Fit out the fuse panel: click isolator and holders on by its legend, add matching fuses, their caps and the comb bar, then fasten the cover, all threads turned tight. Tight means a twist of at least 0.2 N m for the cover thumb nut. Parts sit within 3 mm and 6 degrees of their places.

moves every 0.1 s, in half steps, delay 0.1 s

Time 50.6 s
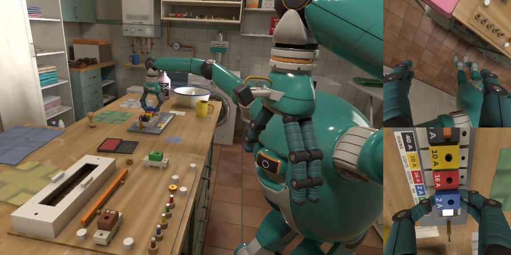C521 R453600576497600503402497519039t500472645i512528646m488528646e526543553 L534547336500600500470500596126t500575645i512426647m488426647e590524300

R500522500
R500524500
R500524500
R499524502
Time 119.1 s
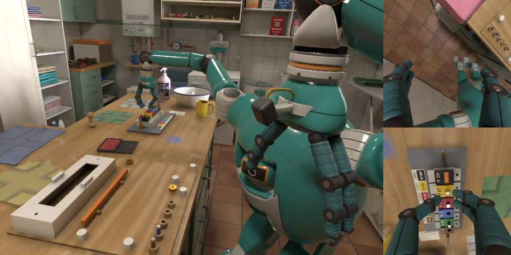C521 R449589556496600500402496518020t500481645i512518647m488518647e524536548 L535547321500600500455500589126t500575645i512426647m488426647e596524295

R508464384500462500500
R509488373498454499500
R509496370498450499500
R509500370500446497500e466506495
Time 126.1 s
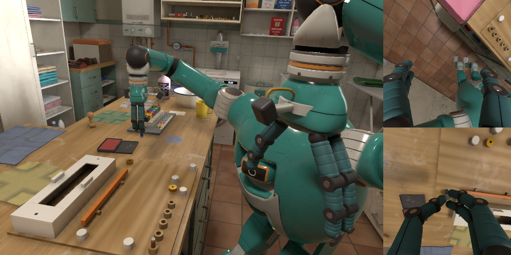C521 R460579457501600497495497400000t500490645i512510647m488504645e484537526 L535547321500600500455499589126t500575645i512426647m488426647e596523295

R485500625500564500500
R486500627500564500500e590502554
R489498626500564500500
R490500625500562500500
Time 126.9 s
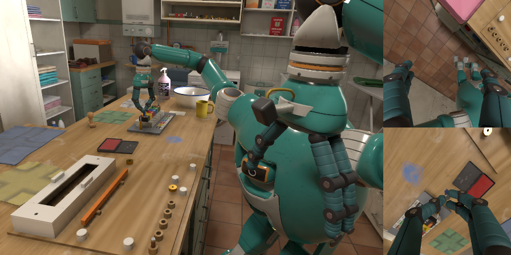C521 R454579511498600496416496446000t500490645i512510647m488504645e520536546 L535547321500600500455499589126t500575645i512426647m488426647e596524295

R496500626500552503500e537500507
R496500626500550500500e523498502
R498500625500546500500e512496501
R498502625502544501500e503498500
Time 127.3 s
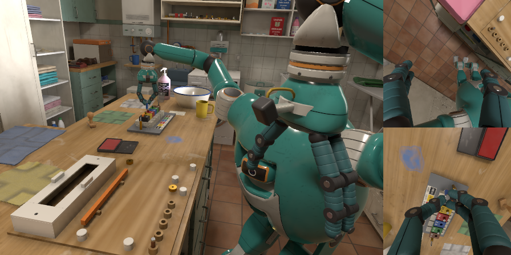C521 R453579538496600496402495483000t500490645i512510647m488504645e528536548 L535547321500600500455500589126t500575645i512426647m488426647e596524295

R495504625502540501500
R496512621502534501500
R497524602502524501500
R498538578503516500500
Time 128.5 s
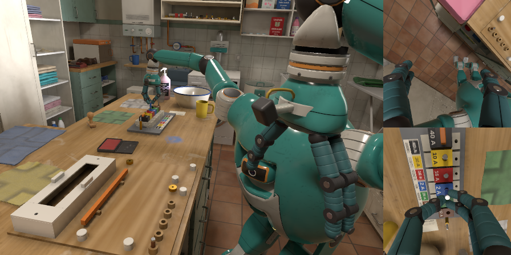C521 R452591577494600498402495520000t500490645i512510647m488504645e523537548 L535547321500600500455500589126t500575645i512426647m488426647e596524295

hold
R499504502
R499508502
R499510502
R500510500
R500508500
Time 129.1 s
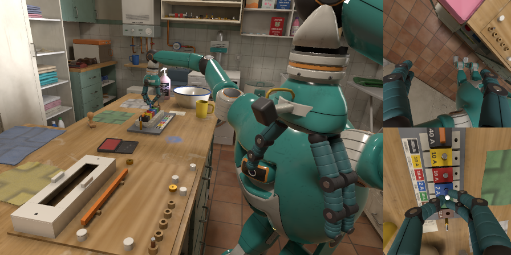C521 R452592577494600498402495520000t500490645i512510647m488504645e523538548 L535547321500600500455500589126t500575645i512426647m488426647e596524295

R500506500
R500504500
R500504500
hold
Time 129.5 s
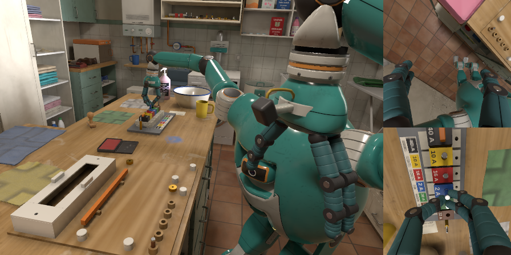C521 R452594577494600498402495520000t500490645i512510647m488504645e523538548 L535547321500600500455500589126t500575645i512426647m488426647e596524295

hold
hold
R500510500
R500520500
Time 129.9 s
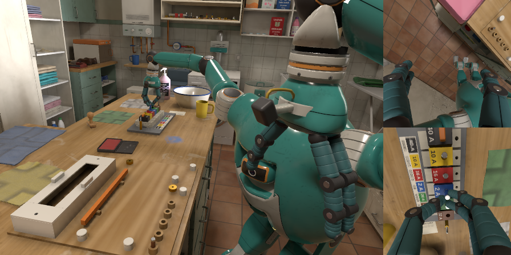C521 R452594577494600498402495520000t500490645i512510647m488504645e523538548 L535547321500600500455500589126t500575645i512426647m488426647e596524295

R500522500
R500516500
R500510500
R500506500
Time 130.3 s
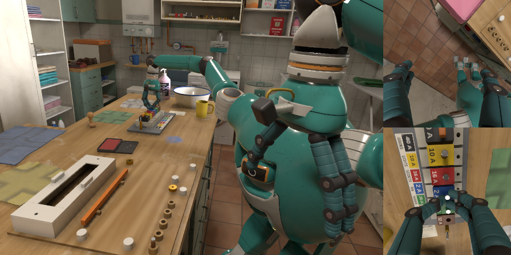C521 R452598577494600498402495520000t500490645i512510647m488504645e523539548 L535547321500600500455500589126t500575645i512426647m488426647e596524295

hold
hold
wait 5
Rt500502499i500496498
Rt500499500i500499500
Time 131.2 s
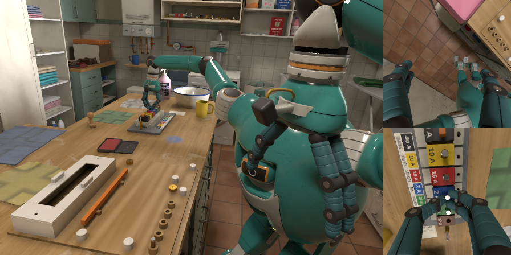C521 R452599577494600498402495520000t500490645i512510647m488504645e523539548 L535547321500600500455500589126t500575645i512426647m488426647e596524295

Rt500498500i500501500m500502500
Rt500497500i500503500m500503500
Rt500496500i500504499m500505500
Rt500491500i500508499m500510501
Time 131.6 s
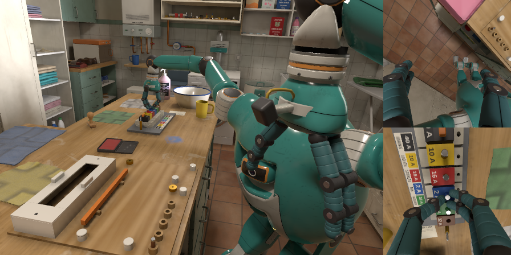C521 R452599577494600498402495520004t500488645i512512648m488506645e523539548 L535547321500600500455500589126t500575645i512426647m488426647e596524295

Rt500491500i500506499m500510501
Rt500491500m500508501
Rt500494501i500501500
Rt500496501
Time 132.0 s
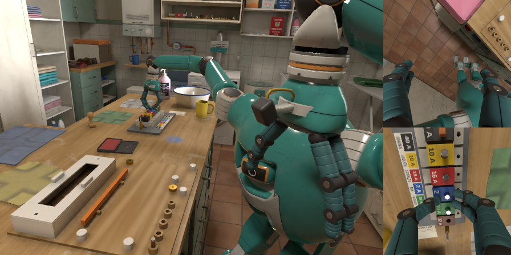C521 R452599577494600498402495520021t500479645i512518646m488516646e523539548 L535547321500600500455500589126t500575645i512426647m488426647e596524295

hold
Rt500498501
R502498501t500499501
R502496501m500501501
R500480497t500501500
R499450492t500503499
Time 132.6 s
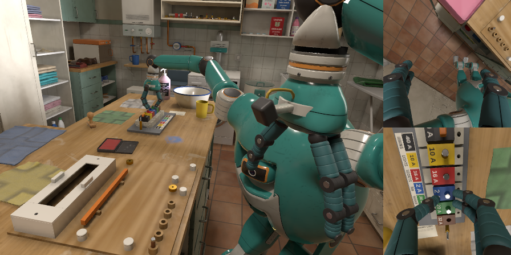C521 R452598577494600498402495520024t500477646i512518647m488518647e523539548 L535547321500600500455500589126t500575645i512426647m488426647e596524295

R500428473500494500500e506492499
R502418440500486500500t500503500
R501432407500476500500
R502462385500468497500t500501500
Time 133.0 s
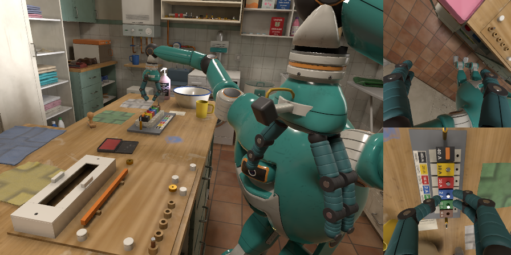C521 R452583568494600498401494513021t500480645i512518647m488518647e525537548 L535547321500600500455500589126t500575645i512426647m488426647e596524295

R504486374500462497500
R503498371500458497500
R502500370498454499500e492508501
R503502368498450499500e480510500
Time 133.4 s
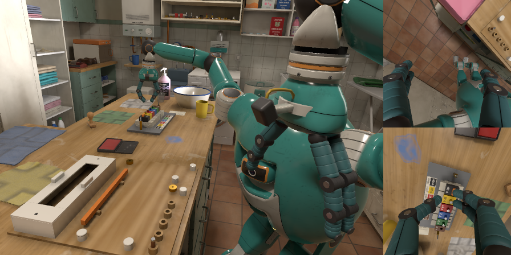C521 R453579541496600498401496484020t500481645i512518647m488518647e528535548 L535547321500600500455500589126t500575645i512426647m488426647e596524295

R503502368498446499500e470506497
R503502368498444499500e456504492
R503500368498442499500
R504500369500442497500
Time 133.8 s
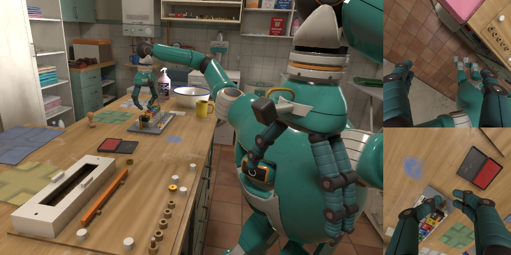C521 R454580513497600497415496447020t500481645i512518647m488518647e522536547 L535548321500600500455500589126t500575645i512426647m488426647e596524295

R506500370500440497500
R509502370500438500500
R512500369500436500500
R514500369500436500500
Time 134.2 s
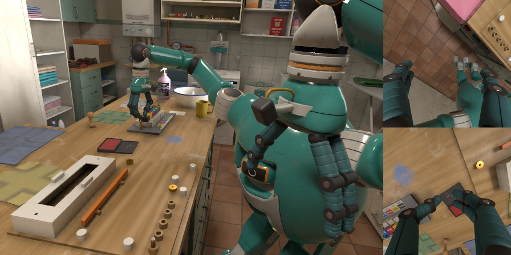C521 R456580485499600497447497415020t500481645i512518647m488518647e507536542 L535547321500600500455500589126t500575645i512426647m488426647e596524295

R516500370498436499500
R516500370498436499500
R520500371500436500500e410496414
R523502371500436500500
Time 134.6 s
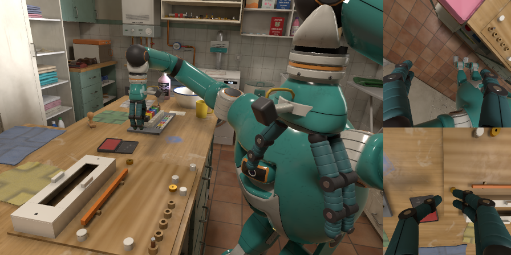C521 R459579457501600498493498400020t500481645i512518647m488518647e486538529 L535547321500600500455500589126t500575645i512426647m488426647e596524295

R525500372500436500500
R526502373500436500500
R528500371499438502500
R532500372499440502500e454500377
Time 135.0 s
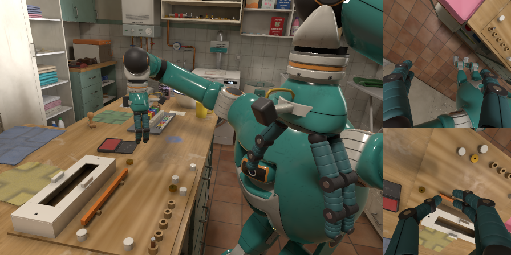C521 R465580430501600500540499408020t500481645i512518647m488518647e469537506 L535547321500600500455500589126t500575645i512426647m488426647e596524295

R534500373500442500500e468496372
R532500375500444500500e479498373
R532502375499446502500
R534500373499448502500
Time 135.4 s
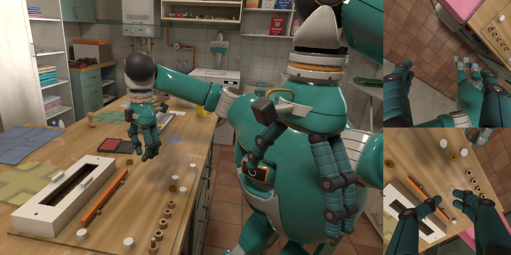C521 R472579403501600501574500433020t500481645i512518647m488518647e462537477 L535548321500600500455500589126t500575645i512426647m488426647e596524295

R534500373499452502500
R534502376497456500500e524502379
R533514378497460500500e535502384
R531532384499462502500
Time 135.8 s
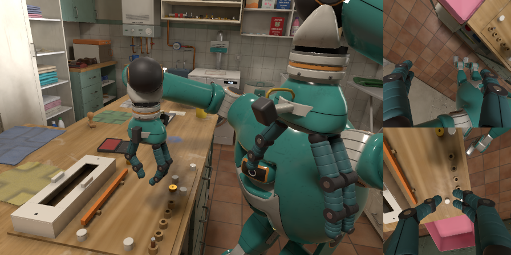C521 R479580376501600501593500463020t500481645i512518647m488518647e464538449 L535547321500600500455500589126t500575645i512426647m488426647e596524295

R525554405499470502500
R516570437497480500500
R505574469497488500500
R501562488
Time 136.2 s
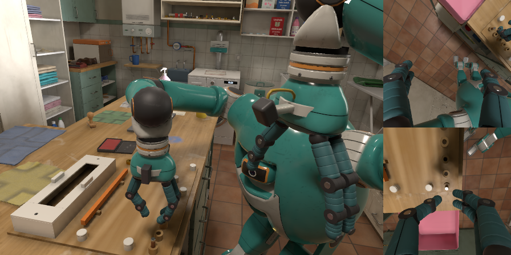C521 R484592358500600501598500482020t500481645i512518647m488518647e472543430 L535547321500600500455500589126t500575645i512426647m488426647e596524295

R500542497
R500520500
R500508500
hold
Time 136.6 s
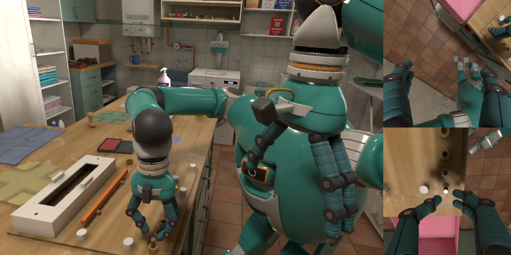C521 R484599357500600500599500483020t500481645i512518647m488518647e471549429 L535547321500600500455500589126t500575645i512426647m488426647e596524295

hold
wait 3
R497514500t500505500i500495500m500494499
R496526499e498508503
R496532499i500495500m500494500
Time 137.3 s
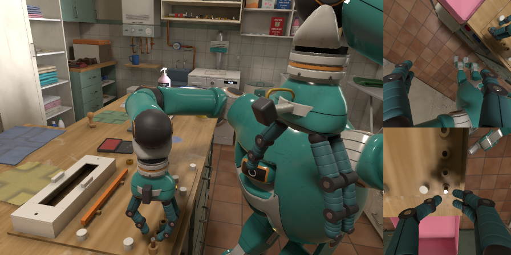C521 R484601357500600500599500483018t500482645i512518647m488517647e471550430 L535547321500600500455500589126t500575645i512426647m488426647e596524295

R498528499t500505500i500495500m500495500
R500522500i500495500m500495500
R500514500t500504500i500495500m500495500
Rt500499500i500498500m500495500
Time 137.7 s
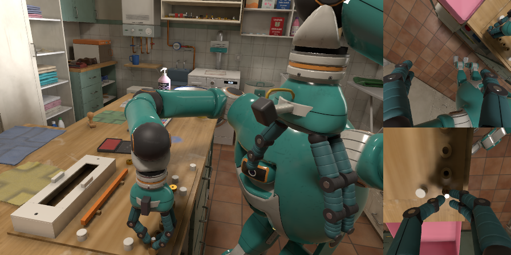C521 R483607357500600500599500483006t500488645i512512647m488510647e470552430 L535547321500600500455500589126t500575645i512426647m488426647e596524295

Rt500501500m500498500
Rt500504499i500497499m500499499
Rt500507497i500495498m500498498
hold
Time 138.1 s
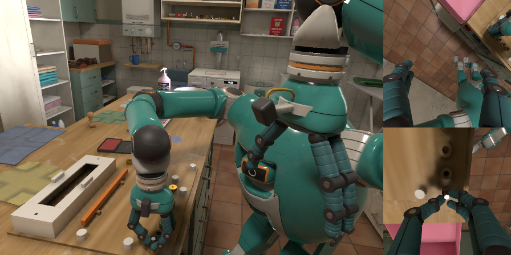C521 R483607357500600500599500483003t500489646i512511647m488506646e470553430 L535547321500600500455500589126t500575645i512426647m488426647e596524295

Rt500505498i500494497m500498499
R500496500i500493497
R500468500
R500432503
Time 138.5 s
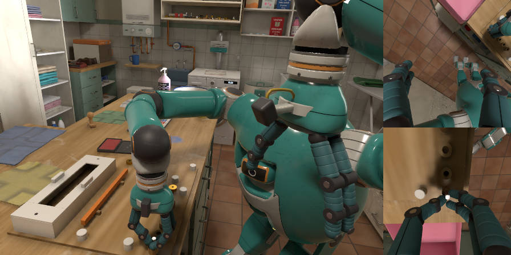C521 R483607357500600500599500483000t500491645i512511647m488504645e470552430 L535547321500600500455500589126t500575645i512426647m488426647e596524295

R497400515500508500500
R491388533500520500500e498438526
R481406566500528500500e483442557
R473434597501532498500e468464588
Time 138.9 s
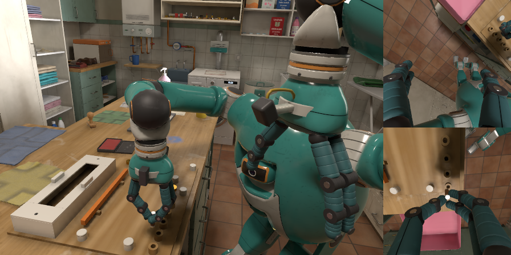C521 R483588360500600500597500477000t500491645i512511647m488504645e471543432 L535547321500600500455500589126t500575645i512426647m488426647e596524295

R467468620501538498500e461488610
R464488627501542498500e466492624
R464502630501544498500
R464500630501546498500
